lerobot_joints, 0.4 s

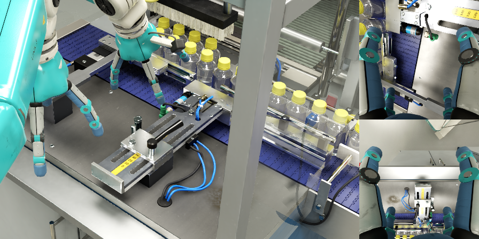R joints 94 21 -61 84 93 -103 -7, 419 15 1148, 0 0 -100, 0 100 0, 126, tips 0 -73 123, 72 0 123, 0 72 123, -72 0 123. L joints 73 53 -69 82 -115 86 -35, 589 330 1026, 27 27 -92, 21 -95 -22, 126, tips 0 73 123, 73 0 123, 0 -73 123, -73 0 123. Torso joints 528. Camera 508 -624 1677, 12 77 -63, 99 -12 4
{"right_j1.pos": 94.1, "right_j2.pos": 20.7, "right_j3.pos": -60.9, "right_j4.pos": 84.0, "right_j5.pos": 93.4, "right_j6.pos": -102.5, "right_j7.pos": -7.4, "right_grip.pos": 100, "right_thumb_x.pos": 0.0, "right_thumb_y.pos": -72.5, "right_thumb_z.pos": 123.2, "right_index_x.pos": 72.4, "right_index_y.pos": 0.0, "right_index_z.pos": 123.3, "right_middle_x.pos": 0.0, "right_middle_y.pos": 72.4, "right_middle_z.pos": 123.3, "right_ring_x.pos": -72.4, "right_ring_y.pos": 0.0, "right_ring_z.pos": 123.3, "left_j1.pos": 73.5, "left_j2.pos": 52.8, "left_j3.pos": -69.0, "left_j4.pos": 82.2, "left_j5.pos": -115.2, "left_j6.pos": 86.5, "left_j7.pos": -34.9, "left_grip.pos": 100, "left_thumb_x.pos": 0.0, "left_thumb_y.pos": 72.7, "left_thumb_z.pos": 123.1, "left_index_x.pos": 72.8, "left_index_y.pos": 0.0, "left_index_z.pos": 123.1, "left_middle_x.pos": 0.0, "left_middle_y.pos": -72.8, "left_middle_z.pos": 123.1, "left_ring_x.pos": -72.8, "left_ring_y.pos": 0.0, "left_ring_z.pos": 123.1, "t1.pos": 528.2}

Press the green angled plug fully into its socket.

{"right_j1.pos": 94.1, "right_j2.pos": 20.7, "right_j3.pos": -60.9, "right_j4.pos": 84.0, "right_j5.pos": 93.4, "right_j6.pos": -102.6, "right_j7.pos": -7.4, "right_grip.pos": 100, "right_thumb_x.pos": 0.0, "right_thumb_y.pos": -72.5, "right_thumb_z.pos": 123.2, "right_index_x.pos": 72.3, "right_index_y.pos": 0.0, "right_index_z.pos": 123.3, "right_middle_x.pos": 0.0, "right_middle_y.pos": 72.3, "right_middle_z.pos": 123.3, "right_ring_x.pos": -72.3, "right_ring_y.pos": 0.0, "right_ring_z.pos": 123.3, "left_j1.pos": 70.1, "left_j2.pos": 51.6, "left_j3.pos": -72.7, "left_j4.pos": 78.6, "left_j5.pos": -117.7, "left_j6.pos": 85.7, "left_j7.pos": -36.1, "left_grip.pos": 100, "left_thumb_x.pos": 0.0, "left_thumb_y.pos": 72.7, "left_thumb_z.pos": 123.1, "left_index_x.pos": 72.8, "left_index_y.pos": 0.0, "left_index_z.pos": 123.1, "left_middle_x.pos": 0.0, "left_middle_y.pos": -72.8, "left_middle_z.pos": 123.1, "left_ring_x.pos": -72.8, "left_ring_y.pos": 0.0, "left_ring_z.pos": 123.1, "t1.pos": 528.2}
